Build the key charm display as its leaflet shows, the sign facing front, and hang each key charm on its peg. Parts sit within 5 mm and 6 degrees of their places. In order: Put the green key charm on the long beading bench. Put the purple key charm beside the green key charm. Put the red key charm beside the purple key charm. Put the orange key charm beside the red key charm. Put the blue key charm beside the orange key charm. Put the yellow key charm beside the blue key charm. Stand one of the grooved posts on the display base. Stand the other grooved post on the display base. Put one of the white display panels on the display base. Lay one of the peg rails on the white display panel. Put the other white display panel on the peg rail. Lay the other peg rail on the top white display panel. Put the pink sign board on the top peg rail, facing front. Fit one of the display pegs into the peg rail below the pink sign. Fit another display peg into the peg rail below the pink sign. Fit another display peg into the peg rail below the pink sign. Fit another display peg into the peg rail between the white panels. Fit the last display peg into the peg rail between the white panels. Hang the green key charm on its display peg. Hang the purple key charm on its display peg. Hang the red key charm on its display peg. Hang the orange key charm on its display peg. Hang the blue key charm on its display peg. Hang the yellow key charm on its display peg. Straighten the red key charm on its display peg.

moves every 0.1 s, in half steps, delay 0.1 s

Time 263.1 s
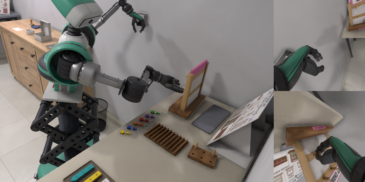C531 R574649511579502439549558565002t515538624i523554625m505556625r490543556l478542551e503614447 L509598629507600498401507492021t515471624i524435625m507435625r490460566l478461559e420609638

hold
R501500497502498499500
R502500495503494503500
R504500494505492502500
R506500494505492502500
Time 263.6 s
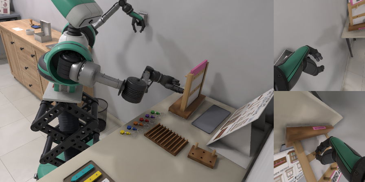C531 R574649510581504441546557568002t515538624i523554625m505556625r490543556l478542551e503614444 L509598629507600498401507492021t515471624i524435625m507435625r490460566l478461559e420609638

R508500493
R508500493
R508500493
R508500493
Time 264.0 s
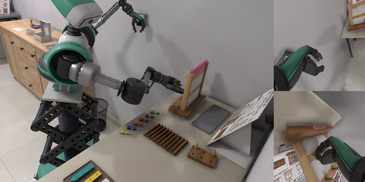C531 R576649509582505443545557569002t515538624i523554625m505556625r490543556l478542551e503614443 L509598629507600498401507492021t515471624i524435625m507435625r490460566l478461559e420609638

R508500493
R508500493
R506500494
R504498494e503492497
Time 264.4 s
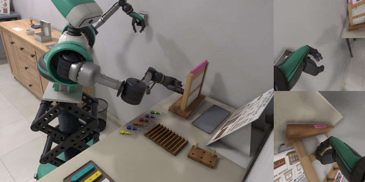C531 R578650508582505443545557569002t515538624i523554625m505556625r490543556l478542551e503614442 L509598629507600498401507492021t515471624i524435625m507435625r490460566l478461559e420609638

R503498497
hold
hold
hold
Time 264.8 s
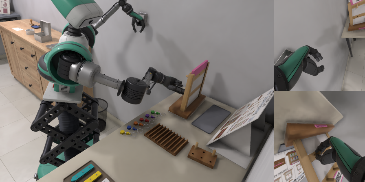C531 R578649507582505443545556569002t515538624i523554625m505556625r490543556l478542551e503613442 L509598629508600498401507492021t515471624i524435625m507435625r490460566l478461559e420609638

Rt500506498i499496498m500496498
Rt500499500i500499500m500499500
Ri500501500m500501500
R501500497t500499500i500502500m500502500
Rt500498500i500503500m500503500
Rt500497500i500503500m500503500
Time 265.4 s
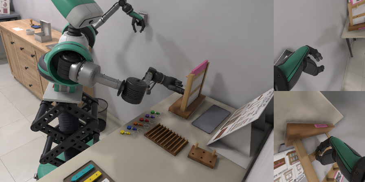C531 R578649507582505443545557569006t514536624i524556625m505558625r490543556l478542551e503613442 L509598629507600498401507492021t515471624i524435625m507435625r490460566l478461559e420609638

Rt500492500i500510500m500507500r500500503l500499503
Rt501494500i500508500m501506500r500499503
Rr500498507l501498506
Rr500499504l501499503
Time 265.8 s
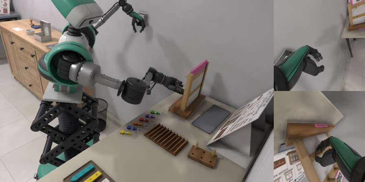C531 R578649507582505443545557569020t515529624i524565625m506564625r490542558l478541553e503613442 L509598629507600498401507492021t515471624i524435625m507435625r490460566l478461559e420609638

R497500503l500500503
R493500505r500500502l500500502
R486498509
R478498516r500500502
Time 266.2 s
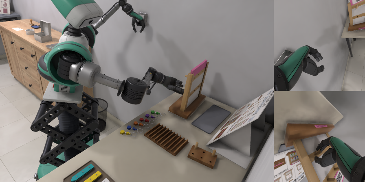C531 R577650508582505443545557569022t515528624i524565625m506565625r490541563l478540557e503613442 L509598629507600498401507492021t515471624i524435625m507435625r490460566l478461559e420609638

R465498515504504501500r500500502l501500501
R453500506509508501500
R444502486518514502500
R440504462526522501500r500499501l500499501
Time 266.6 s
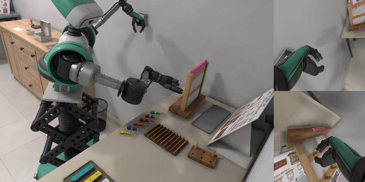C531 R569650510580508441547554570022t515528624i524565625m506565625r490541565l479540559e502615441 L509598629507600498401507492021t515471624i524435625m507435625r490460566l478461559e420609638

R446504436537530502500
R455502416543536502500e475510435
R472498404547540502500
R491494401547540502500
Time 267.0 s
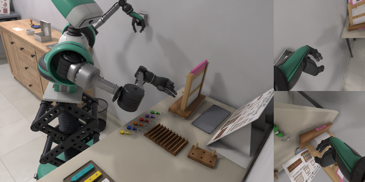C531 R559651496566527430560536571022t515528624i524565625m506565625r490540566l478539560e497617429 L509598629507600498401507492021t515471624i524435625m507435625r490460566l478461559e420609638

R507492400548540504500
R518488400548540504500
R522486401548542504500
R524486400547540502500e460482440
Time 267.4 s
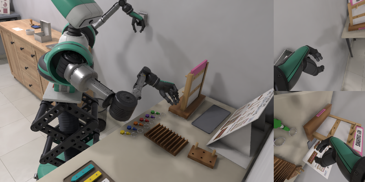C531 R560650476545553428578515561022t515528624i524565625m506565625r490540566l478539560e489617414 L509598629508600498401507492021t515471624i524435625m507435625r490460566l478461559e420609638

R528488399547540502500e458478443
R534490399547540502500e459478449
R542494398548540504500
R552498397547538502500
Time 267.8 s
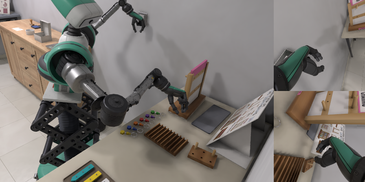C531 R565649456525577441592500539022t515528624i524565625m506565625r490540566l478539560e482613404 L509598629508600498401507492021t515471624i524435625m507435625r490460566l478461559e420609638

R563504395549538502500
R573506394549540502500
R578508392547540502500
R579510394547538502500
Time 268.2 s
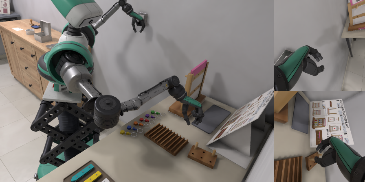C531 R578650436509594466599494511022t515528624i524565625m506565625r490540566l478539560e479612402 L509598629508600498401507492021t515471624i524435625m507435625r490460566l478461559e420609638

R573514402543534502500
R565522413539530501500
R551530433530524500500
R536530453521518499500
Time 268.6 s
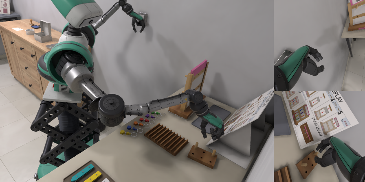C531 R592655417502600494599498486022t515528624i524565625m506565625r490540566l478539560e485613408 L509598629508600498401507492021t515471624i524435625m507435625r490460566l478461559e420609638

R520528474510510499500e516500516
R509522488504504499500
R503512497
R501504502
